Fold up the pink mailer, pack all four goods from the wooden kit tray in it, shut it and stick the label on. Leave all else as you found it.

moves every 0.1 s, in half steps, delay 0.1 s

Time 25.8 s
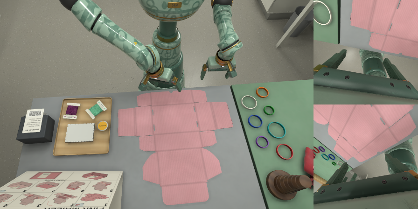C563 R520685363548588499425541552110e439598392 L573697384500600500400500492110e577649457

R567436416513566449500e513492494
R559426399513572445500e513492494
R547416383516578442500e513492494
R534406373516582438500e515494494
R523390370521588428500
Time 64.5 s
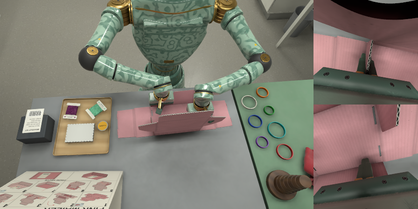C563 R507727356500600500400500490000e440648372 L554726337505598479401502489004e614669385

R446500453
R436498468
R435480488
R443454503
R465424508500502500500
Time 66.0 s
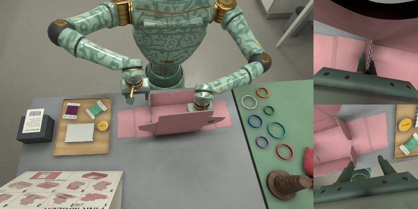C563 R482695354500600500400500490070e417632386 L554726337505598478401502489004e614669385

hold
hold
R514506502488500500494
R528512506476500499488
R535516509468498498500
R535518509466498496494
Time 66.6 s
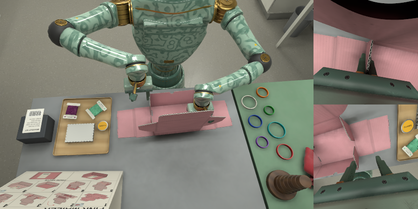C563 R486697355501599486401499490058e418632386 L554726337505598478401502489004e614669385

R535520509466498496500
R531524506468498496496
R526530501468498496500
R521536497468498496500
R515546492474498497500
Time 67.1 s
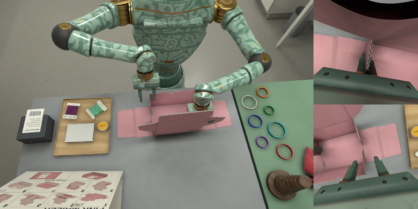C563 R493703357505592460401500488048e420633384 L554726337505598478401502489004e614669385

R507558489482500498500
R504570486
R500574486498500500497
R500566486
R500552486
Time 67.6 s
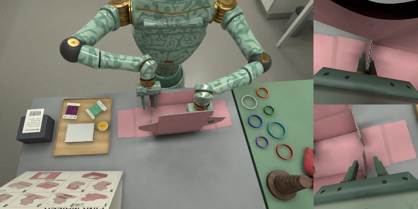C563 R495721354506587451401500488045e424647378 L554726337505598478401502489004e614669385

R501528476
R503508464498500500495
R504498456
R506498452500500500490
R506502452
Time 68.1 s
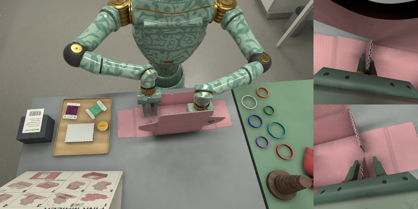C563 R497724345506586450401500488030e426650377 L554726337505598478401502489004e614669385

R506506456500500500490
R505506464
R504506470
R502504486
R498504502
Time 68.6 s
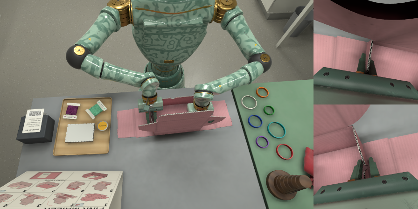C563 R498725337506587450401500488020e428651376 L554726337505598478401502489004e614669385

hold
hold
hold
R500504500500500500480
hold
R500504500498500500500
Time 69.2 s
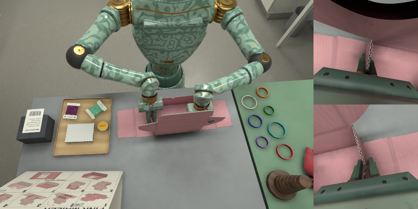C563 R498725338506587451401500488007e427651376 L554726337505598478401502489004e614669385

L502518502
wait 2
R496508499498500502500
R496512499497500506500
R496514499
R494514499497500506500
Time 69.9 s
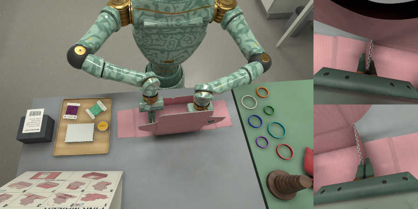C563 R498725338505587451401499488003e429651375 L554726338505598478401502489004e614669385

hold
hold
L498502498500500500500
hold
hold
hold
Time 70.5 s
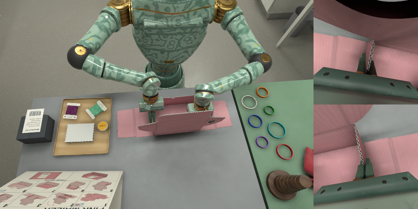C563 R498725338505587450401498488003e429651375 L554726337503598478401501487003e614669385

L498500500500500500500
hold
L498500500
hold
L498500500500500500500
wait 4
L498500500500502500528
hold
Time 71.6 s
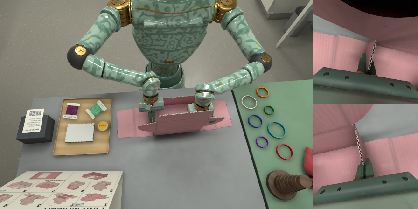C563 R498725338505587450401498488003e429651375 L554726337503598478401500486002e615669386

hold
hold
hold
hold
hold
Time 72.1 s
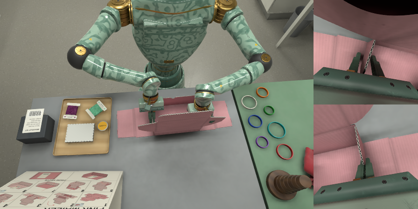C563 R498725338504587450401498488003e429651375 L553726337503598478401500487030e615669386

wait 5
L502518502503502494500
L501526506505506489500
L500504512507506489500
L497472520
L498432530
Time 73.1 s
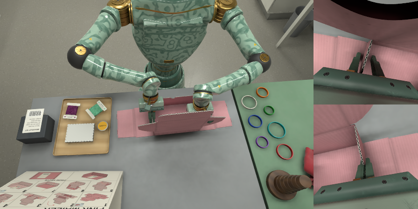C563 R498725338505587450401498488003e429651375 L553726338506598480401504489031e613668384

L501404538500500498495
L510414560504498501500
L520434581510498501487
L526454598514498504500
L523470606514498504488
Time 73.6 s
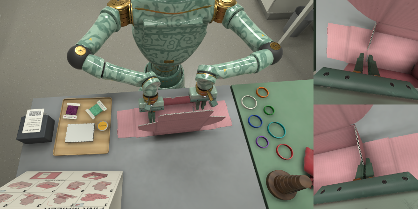C563 R498725338505587450401498487003e429651375 L555706354506598484401504489012e621651388

L508498608514498504500e530490520
L492524606514498502500e515506508
L482556590514498502500e499532496
L479578570512498504500
L484598542514498504500
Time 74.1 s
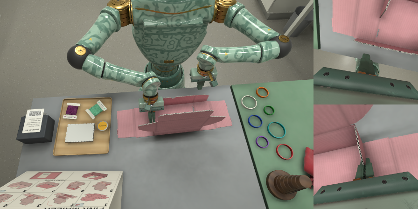C563 R498725338505587450401498488003e429651375 L555712379503600494401502488000e624656390

L496600514512498504500
L515566478508500503500
L531524448
L536504436
L534504440
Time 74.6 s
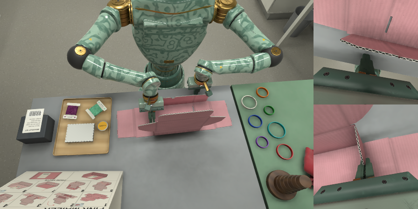C563 R498725338505587450401498488003e429651375 L557728376500600501401500488000e628666393

L523504445498498500500
L515504447
L501504448
L491504446e476512485
L477504447
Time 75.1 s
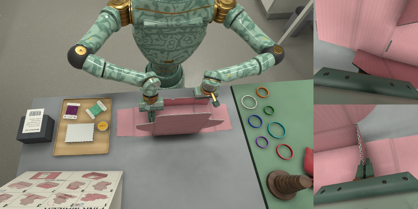C563 R497725338502587450401497490004e429650375 L562727364500600501401500487000e626667392

L464506449
L451506457
L444506467
L440506478
L441506490
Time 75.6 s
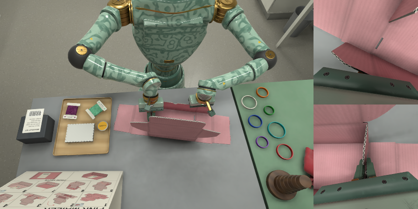C563 R497725337501587450401496490009e430650375 L553727354501600501401501487000e615667386

L441506503
L440506514
L444504529
L453504536
L472504529
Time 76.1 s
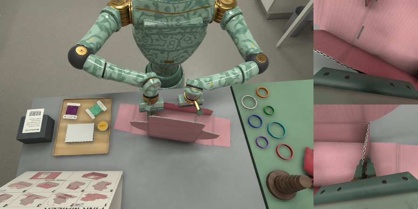C563 R498725338502587451401496489008e430650375 L540727357501600499401501487000e607666382

L490504513
L516504482
L539502461
L556484459
L554460473
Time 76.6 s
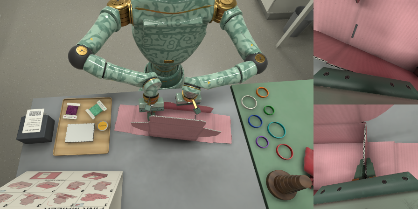C563 R497725337501587451401496491008e430650375 L543727355500600500401500488000e610666383

L532424486500500502500
L515400494499500504500e521444507
L523398495499500506500e527446511
L545412496499500506521
R502510502 L575446496499498508500
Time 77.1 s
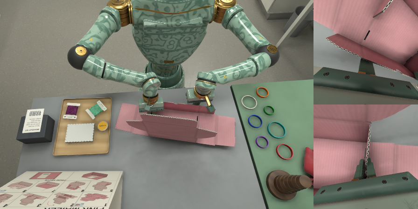C563 R498725337503587450401497490008e430650375 L552707353497600500401497488000e619654387

L596482494499500508540
L605512495501500506525
L602530493501500506527
L592550494499500506500
L581560494499498506500
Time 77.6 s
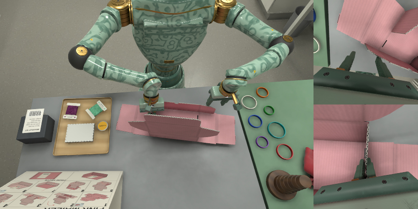C563 R498725337502587451401496489008e430650375 L576707352489599499401489488070e637659401

L563556496499498504500
L545542496499500504500
L524524499
hold
hold
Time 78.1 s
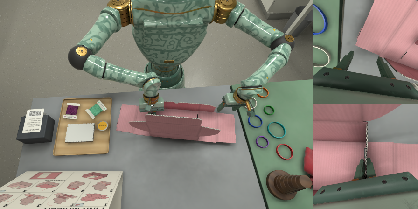C563 R498725338503587451401497489007e430650375 L589718351486599499402486488070e643665408

hold
hold
hold
hold
L496498499
hold
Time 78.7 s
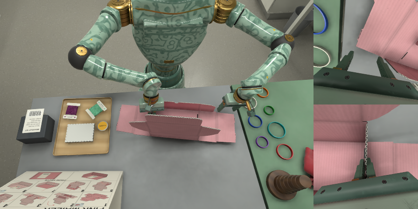C563 R498725338503587451401497489007e430650375 L589718351486599499402486488070e643665408

hold
hold
L499474506501500496500
L498446512501500494500
L493422519499500492500
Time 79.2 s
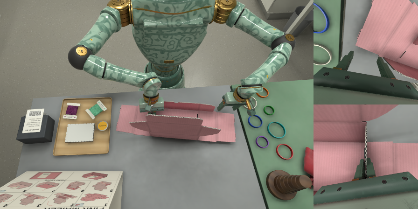C563 R498725338503587451401497489007e430650375 L589712352488599499401488488070e643662407

L485416522501500492500
R496508501 L460426525501500490500
R496504501 L436446524501500490500
R496502501 L418466524501500490500
R498500500 L417478522503500490500e448474451
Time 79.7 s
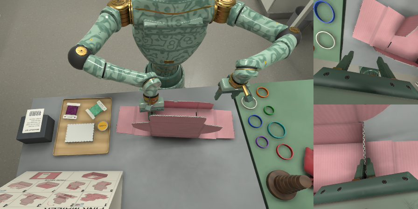C563 R498725338503587451401497489005e430650375 L579696358495600498401495487070e639652403

R498498500 L429488517501500492500
R498496500 L448492511
L473496507500500498500
L491498505
R500504500 L498500502
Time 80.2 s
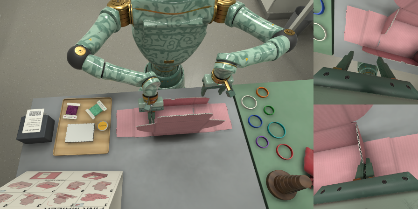C563 R498725338504587450401497488003e429650375 L565694361501600500401501487070e629646394

R500508500
R500510502
R500512502
hold
R498512502
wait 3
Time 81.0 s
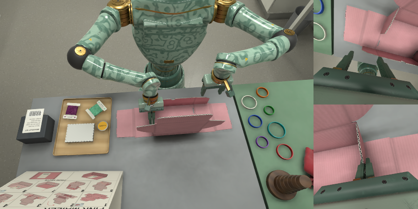C563 R498725338504587451401498488003e429651375 L565694361500600500401500487070e629646394

L487502478498502500500
L474506454494502499489
L460512434490502499500
L455516424488502496484
L455528424488504496500
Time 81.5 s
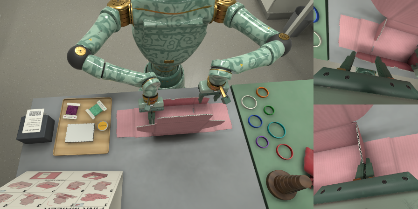C563 R498725338504587451401498488003e429651375 L559696351501600496401501488045e623647390

L461544430488504498493
L474566450
L488582470
L496588483
L499586490e496564501
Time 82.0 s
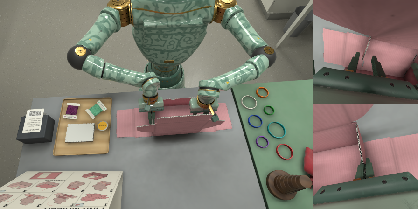C563 R498725338504587451401498488003e429651375 L553713337503599490401502490036e611660383

L501570494
L501552496
L501528496
hold
hold
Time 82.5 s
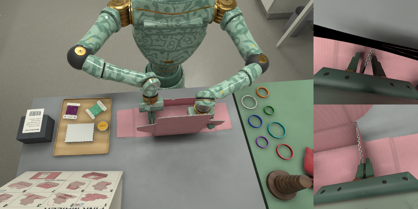C563 R498725338504587451401498488003e429651375 L553725336503599490401502490036e610668383

hold
L500500502500500500464
hold
hold
L500500500
hold
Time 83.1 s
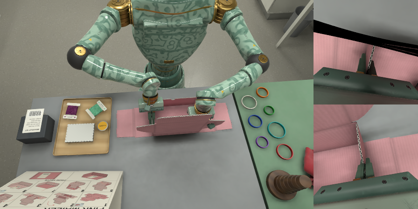C563 R498725338504587451401498488003e429651375 L553725336501599489401500490003e611669384

R496508503498502500500
R495504505499504496517
R495504505 L500502500495502493500
L500504500489502493500
R498504502498500500500 L502506502487500490500
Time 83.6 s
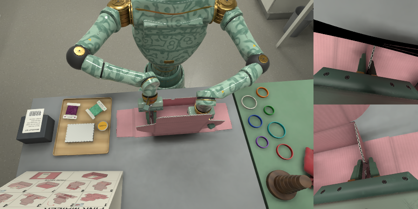C563 R497725338505587451400500490020e428651376 L553725336502599488401501490002e611669384

L502508502489500491500
L502510502
L502514502499502492500
R499504496 L502514502
R499504490 L502514502
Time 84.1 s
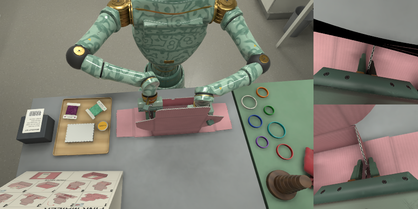C563 R497725338505587451400500490020e428651376 L553726336503598480401501490003e613670385

R500504484 L502516502
R500504486
R499504496
R499502506
R499502508
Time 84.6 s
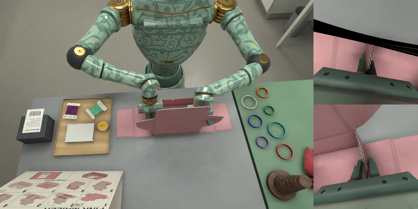C563 R497725336505587450400500490020e428651376 L553726336503598480401501490003e613670385

hold
hold
R498504500498500500480
hold
R498506502
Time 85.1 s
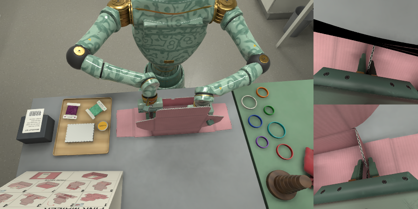C563 R497725337505587450400500490004e428651376 L553726336503598480401501490003e613670385

R498506502500500500500
hold
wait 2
R498510502500498502500
R498514502499498506500
hold
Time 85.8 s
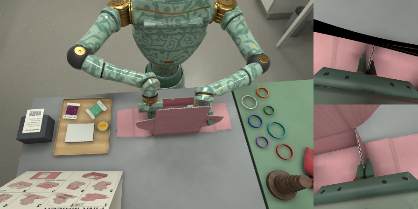C563 R497725337504587450400499491003e428651375 L553726336503598480401501490003e612670385

R498516502
R498516502499500504500
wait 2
L502508502501500494500
L502500502501500496528
L502500502501500496500
L500500500501500496500
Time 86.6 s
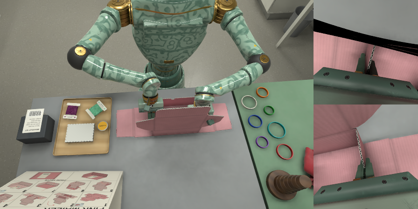C563 R498725337503586450400498491003e429651375 L553726336503598480401501490031e613670385

L500500498
hold
hold
L500496500
L499470506
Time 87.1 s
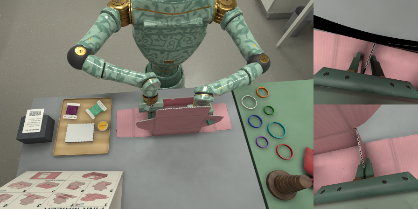C563 R498725337503586450400498491003e429651375 L553726336504598480401502490031e613669384

L498440512
L501416522
L506408535502500500495
L515420556506500501500
L524440578510500501487
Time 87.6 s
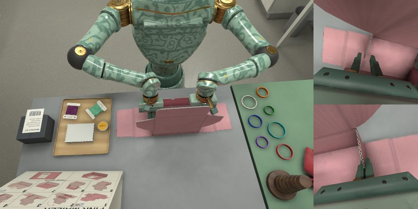C563 R498725337503586450400498491003e429651375 L554706344503598481400501490026e617656386

L530462597512500502500
L529478605514500500487e548472532
L513504604514500500500e531492522
L495528602514498502500e515508510
L485558587514498502500
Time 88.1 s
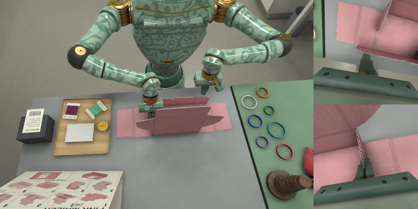C563 R498725337503586450400498491003e429651375 L557703370502599490400501490000e627651392

L483580566514500502500
L487598541514500502500
L496598514512500502500
L515566478
L529528447502500502500
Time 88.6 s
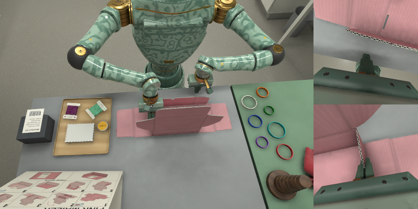C563 R498725337503586450400498491003e429651375 L556725377501600500400501490000e626665392

L534504438
L530500441e515510512
L521500448500500500500
L510500453
L498500451
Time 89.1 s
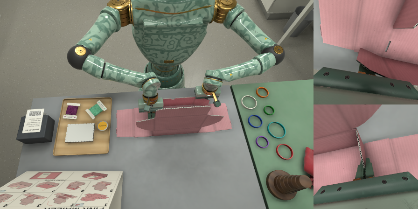C563 R498725337503586450400498491003e429651375 L563725363500600500400500490000e628666394

L489500448
L476502451
L465500455
L456500466
L451500476
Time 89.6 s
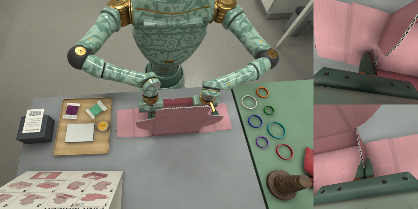C563 R498725337503586450400498491003e429651375 L557725352500600500400500490000e619667387

L449500487
L450500496
L451500508
L451500520
L458500531
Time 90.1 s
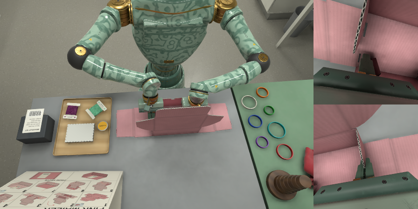C563 R498725337503586450400498491003e429651375 L544725352500600500400500490000e609666383

L465500536
L481500526
L497500506
L521500477
L542496457e523508509
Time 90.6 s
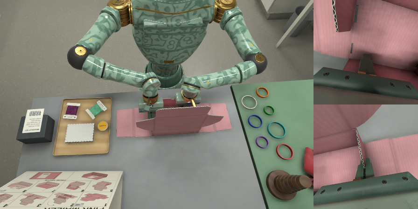C563 R498725337503586450400498491003e429651375 L541725355500600500400500490000e607666382

L551480462
L547458478
L528424489500500502500
L513404496499500504500
L521402497499500506500
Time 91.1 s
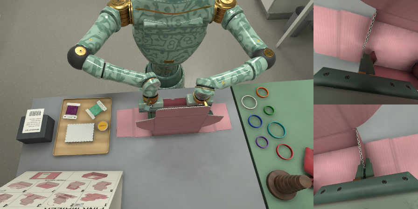C563 R498725337503587450400498491003e429651375 L550714350499600499401499490000e614662384

L545416496501500506521
L575450494501500506500
L596484490501500506540e573510546
L604516491501500508525
L600534491499500506530
